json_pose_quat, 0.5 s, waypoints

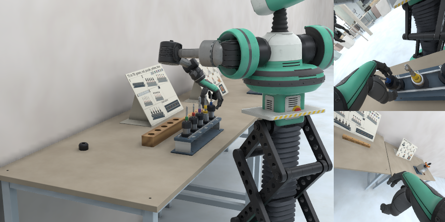R 357 -421 1061, 0 1 -100, 100 9 0, 58, tips 15 10 124, 24 83 125, 6 83 125, -10 40 66, -22 40 59. L 439 48 933, 0 2 -100, 53 85 2, 48, tips 15 -15 124, 24 -78 126, 6 -79 126, -10 -40 63, -22 -40 57. Base. Camera -1479 1286 1473, 86 -45 -24, -46 -89 0
{"right": {"position": [0.357, -0.421, 1.061], "rotation": [0.004, -0.674, -0.739, -0.001], "gripper": 0.058, "thumb": [0.015, 0.010, 0.124], "index": [0.024, 0.083, 0.125], "middle": [0.006, 0.083, 0.125], "ring": [-0.010, 0.040, 0.066], "little": [-0.022, 0.040, 0.059]}, "left": {"position": [0.439, 0.048, 0.933], "rotation": [0.001, -0.277, -0.961, -0.010], "gripper": 0.048, "thumb": [0.015, -0.015, 0.124], "index": [0.024, -0.078, 0.126], "middle": [0.006, -0.079, 0.126], "ring": [-0.010, -0.040, 0.063], "little": [-0.022, -0.040, 0.057]}, "base": [0.000, 0.000, 0.000]}

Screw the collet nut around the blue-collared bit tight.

{"right": {"little": [-0.021, 0.040, 0.059]}, "left": {"position": [0.438, 0.046, 0.934], "rotation": [-0.001, 0.156, -0.988, -0.006], "gripper": 0.049, "thumb": [0.015, -0.015, 0.125], "middle": [0.007, -0.079, 0.126], "ring": [-0.010, -0.040, 0.066], "little": [-0.021, -0.039, 0.060]}}
